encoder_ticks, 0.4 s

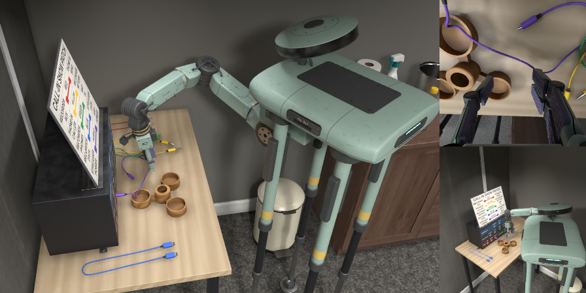R joints -2 108 -89 101 -66 95 40, 505 370 98, -7 -14 -99, 89 -47 0, 62. Torso joints 610. Base. Camera -558 1023 1154, 57 -54 -62, -67 -74 3
2029,3280,1040,3192,1298,3129,2504,62,610,0,0,2048

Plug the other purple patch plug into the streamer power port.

2057,3305,1006,3143,1353,3067,2842,62,610,0,0,2048
